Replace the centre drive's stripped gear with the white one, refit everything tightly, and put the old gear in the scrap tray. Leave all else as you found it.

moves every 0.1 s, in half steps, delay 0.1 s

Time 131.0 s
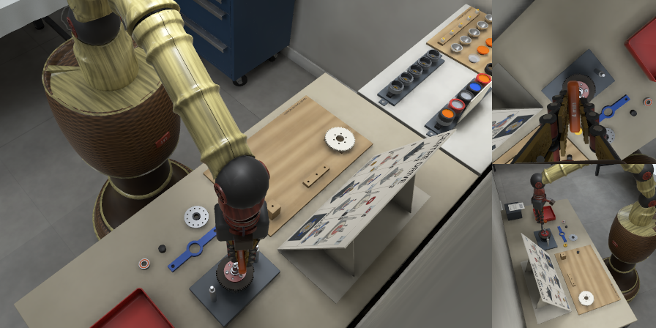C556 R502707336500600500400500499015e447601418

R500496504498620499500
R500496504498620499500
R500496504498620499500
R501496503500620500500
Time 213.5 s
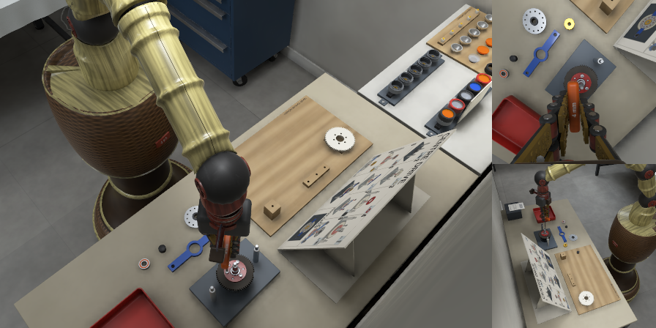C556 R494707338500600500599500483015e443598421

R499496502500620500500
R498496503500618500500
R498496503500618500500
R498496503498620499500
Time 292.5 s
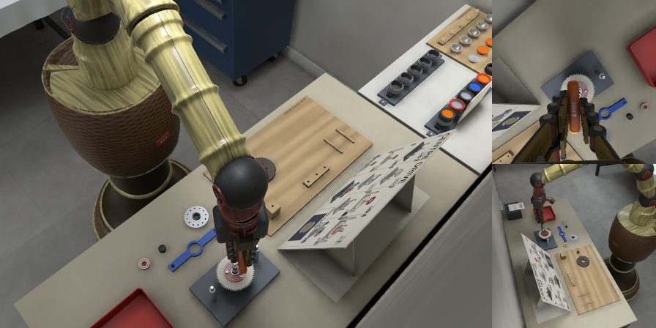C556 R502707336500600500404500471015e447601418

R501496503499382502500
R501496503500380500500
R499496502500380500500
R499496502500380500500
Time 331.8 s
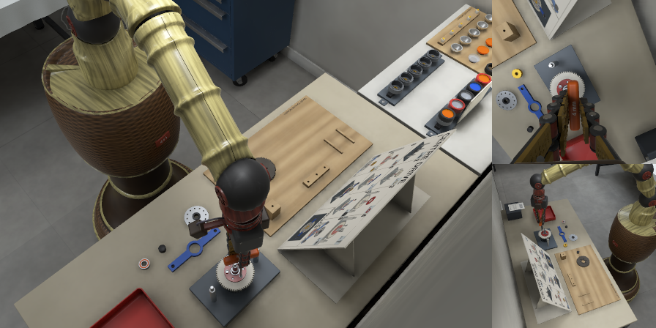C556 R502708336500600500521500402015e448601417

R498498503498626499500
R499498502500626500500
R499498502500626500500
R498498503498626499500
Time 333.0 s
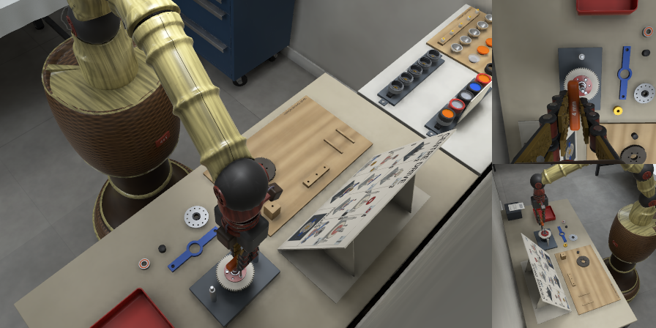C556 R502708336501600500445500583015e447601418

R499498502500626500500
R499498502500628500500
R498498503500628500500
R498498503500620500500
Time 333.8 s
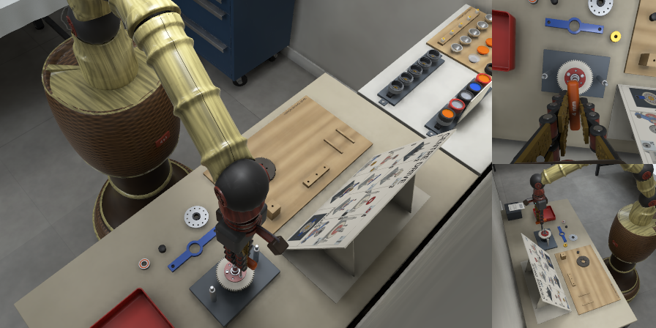C556 R502708336500600500559500581015e448601417

hold
hold
R498498503499482502500
R500498504499464502500
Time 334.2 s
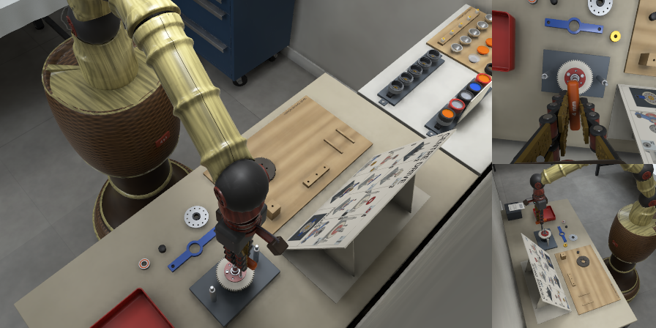C556 R502708336500600500559500581015e447601417

R498490503500468500500
R498484503500478500500
R498482503500450500500
R500490504499410502500
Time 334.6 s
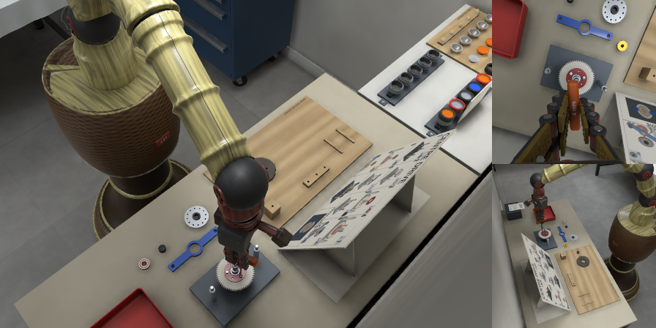C556 R502707336500600500540500592015e447601418

R501496503500386500500
R501498503500382500500
R499496502500380500500
R498496503500380500500
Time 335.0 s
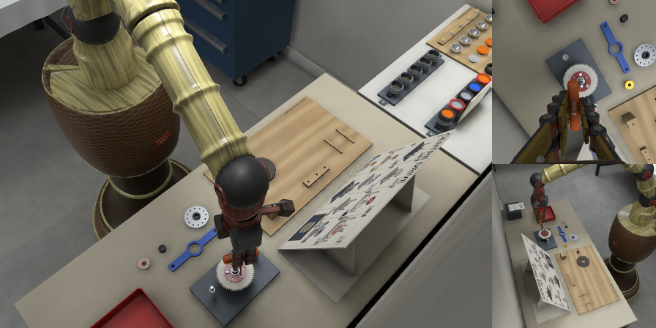C556 R502706336500600500463500593015e447600418

R498496503500380500500
R498496503500382500500
R498496503499382502500
R499496502499380502500
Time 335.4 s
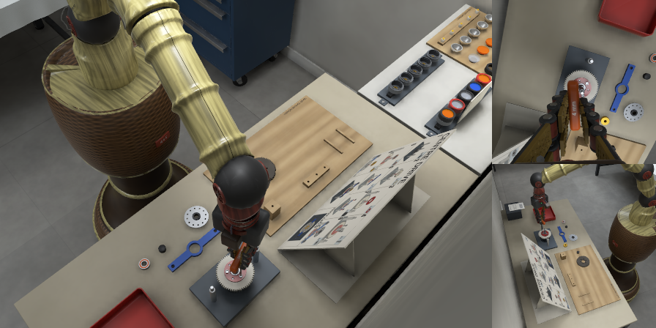C556 R502706336500600500406500534015e447600418

R501498503502380501500
R499498502502380501500
R498498503500380500500
R498496503500380500500
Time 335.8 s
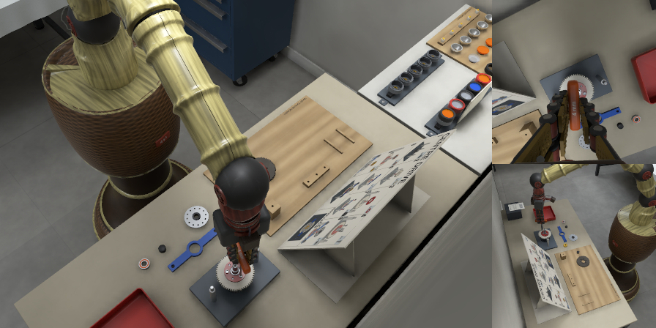C556 R502707336500600500413500452015e447601418

R498494503500380500500
R501496503500380500500
R501496503500382500500
R501498503500382500500
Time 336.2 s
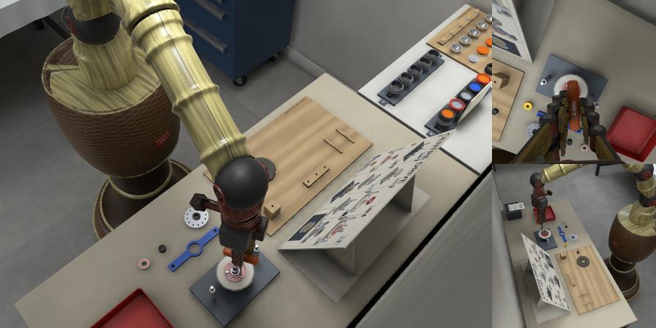C556 R502707336500600501489501401015e447601418

R499496502500380500500
R499496502498380499500
R499496502498380499500
R500496504500380500500
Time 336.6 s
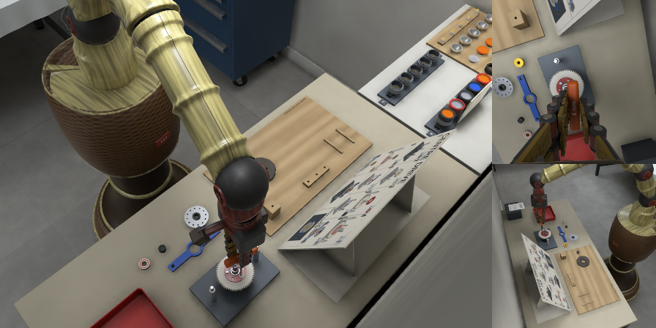C556 R502707336500600500567500426015e447600418

R500496504499380502500
R501496503499386502500
R500498504500410500500
R498500503500440500500
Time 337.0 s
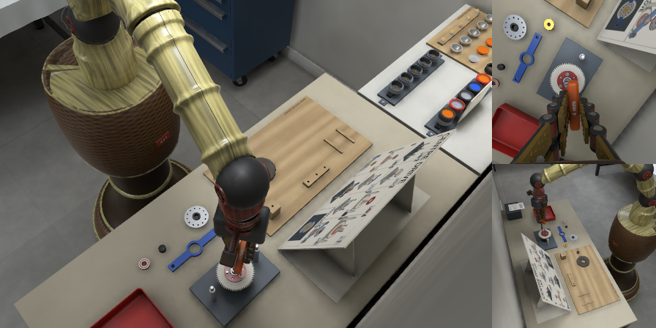C556 R502707336500600500599500487015e447601418

R498502503500470500500
R499504502
R501504503500498500500
hold
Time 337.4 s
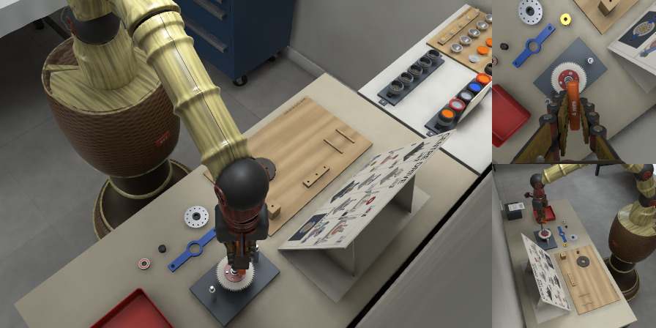C556 R502708336500600500600500507015e448601418

R498498503
hold
R498498503500508500500
R498498503500546500500
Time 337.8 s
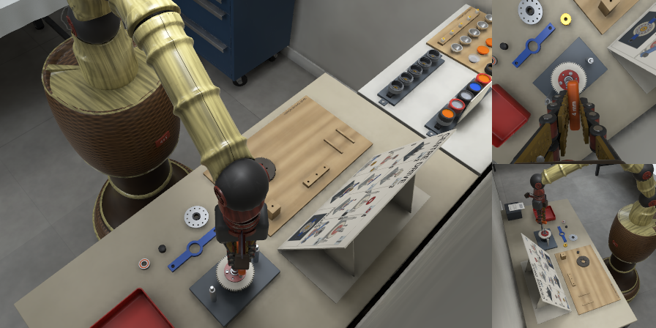C556 R502708336500600500600500507015e448601417

R498498503500590500500
R498498503500614500500
R498498503500620500500
R498498503500622500500
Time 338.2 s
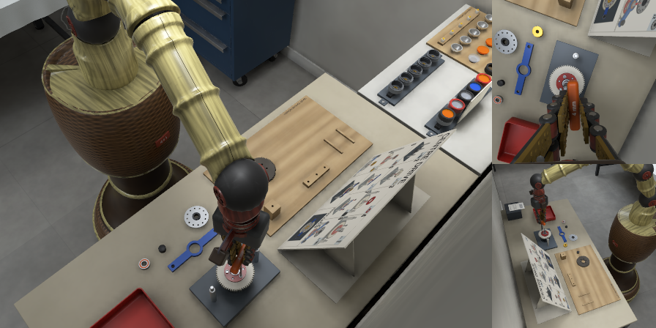C556 R502708336500600500586500450015e447601417

R498498503500620500500
R498496503500492500500
hold
hold
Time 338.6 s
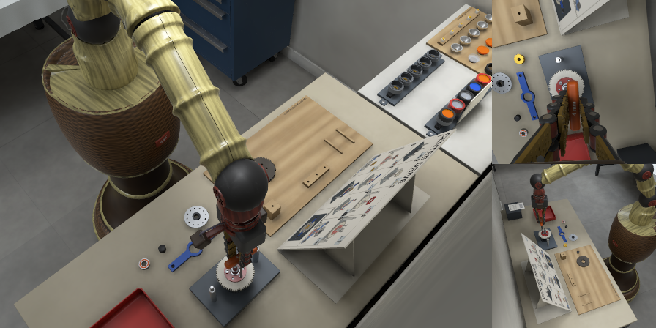C556 R502708336500600500568500426015e447601417

hold
hold
R501486503
R502478504499500502500
R502476504
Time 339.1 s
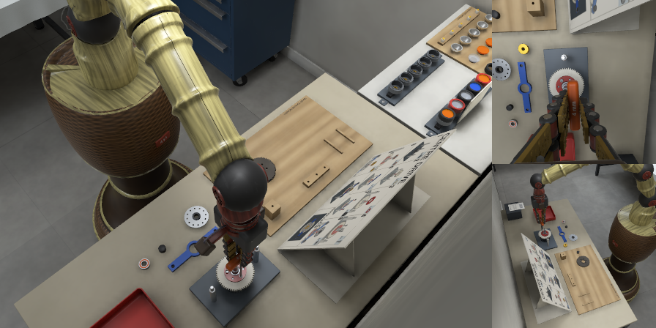C556 R502708336500600500570500429015e447601418

R500484504499498502500
R501492506500494500500
R506496509500488500500
R509496515500486500500
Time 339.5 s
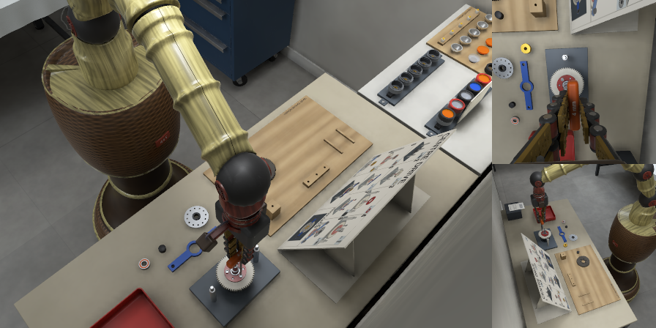C556 R502705337500600500572500431015e447600419

R507496523500486500500
R501496529500486500500
R495496532500486500500
R486496527500486500500
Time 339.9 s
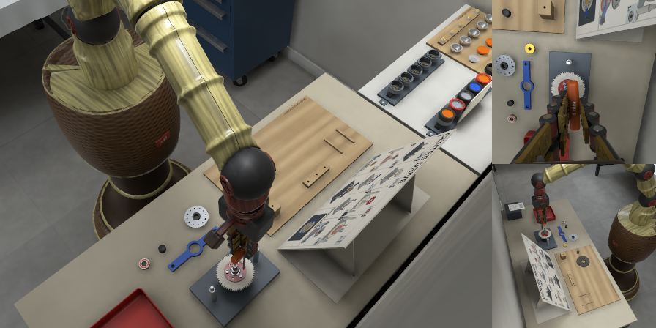C556 R504705340499600500578500437015e448599420

R482496522500486500500
R483498513500486500500
R487498506502488501500
R492500502502492501500
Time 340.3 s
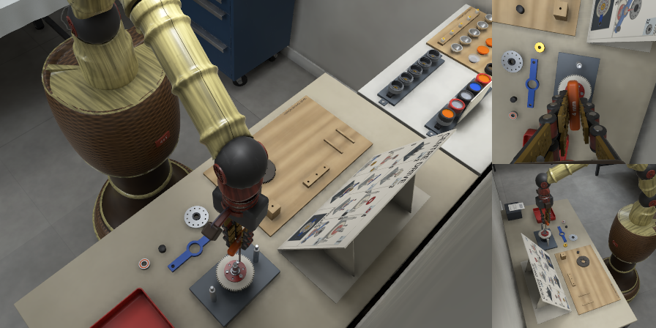C556 R500705344500600500584500446015e445596423

R497500501
hold
R500496504
R500494504498500499500
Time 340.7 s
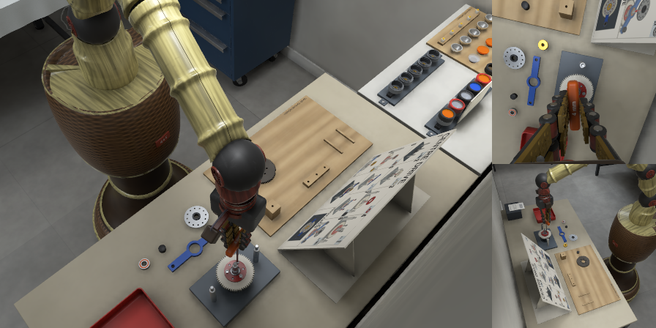C556 R500706344499600501586501448015e445596423

hold
R498496503
hold
R499498502
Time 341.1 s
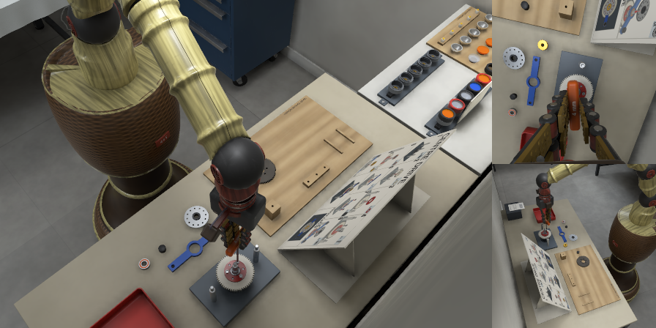C556 R500706344500600500586500448015e445596424

R499498502
hold
R498498503
R498502503
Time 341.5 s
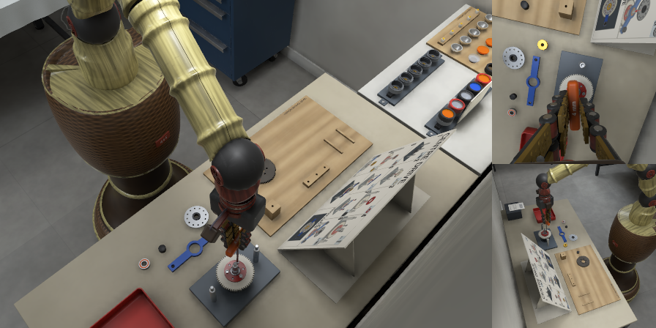C556 R500706344500600500586500448015e445596423

R498506503
hold
R499500502
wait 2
R498498503500548500500
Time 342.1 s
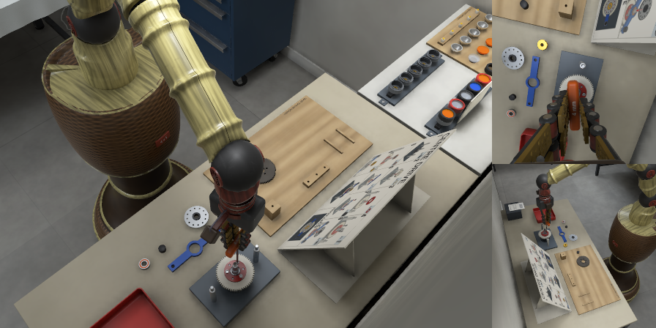C556 R500707344500600500586500448015e445596423

R498498503500598500500
R500498504498622499500
R500498504500622500500
R501498503500624500500
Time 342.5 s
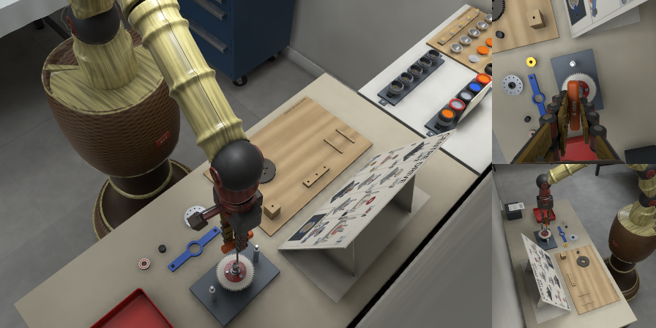C556 R500707344500600500547500412015e445596423

R499498502500624500500
R499498502498624499500
R498498503498624499500
R498498503498624499500
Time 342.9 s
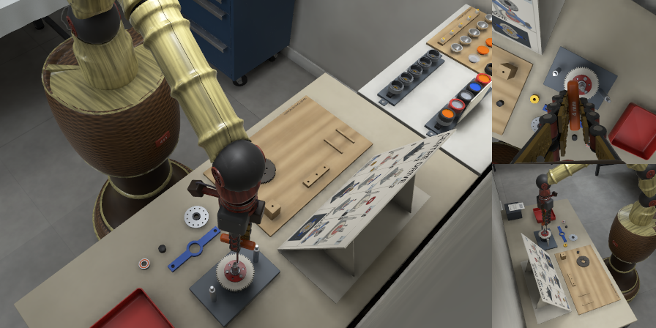C556 R500707344499600500452500412015e445596423

R499498502498622499500
R499498502500622500500
R499498502500624500500
R499498502498624499500
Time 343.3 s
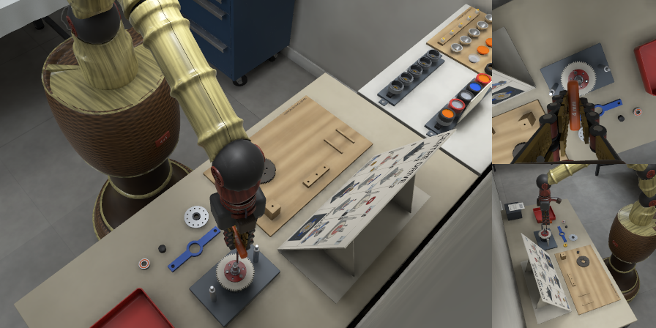C556 R500707344499600500402499480015e446596423

R498498503498624499500
R498498503498624499500
R499498502498624499500
R499498502499624502500
